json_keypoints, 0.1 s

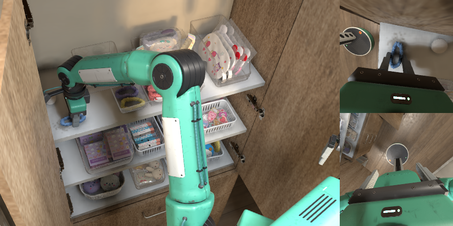R 327 -35 256, 0 0 -100, 0 -100 0, 110. L 329 731 14, -7 7 -100, 71 70 0, 33. Camera -344 229 1090, 60 17 -78, 37 -92 9
{"right": {"points": [326.8, -35.0, 376.4, 326.5, 29.8, 256.4, 326.6, -100.2, 256.5]}, "left": {"points": [336.8, 722.6, 133.5, 347.6, 749.3, 14.0, 309.8, 712.0, 14.1]}}

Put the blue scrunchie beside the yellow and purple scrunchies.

{"right": {"points": [326.5, -34.6, 376.5, 326.4, 30.3, 256.4, 326.5, -99.7, 256.5]}, "left": {"points": [340.7, 720.5, 141.0, 350.4, 745.7, 21.5, 314.8, 711.2, 21.6]}}
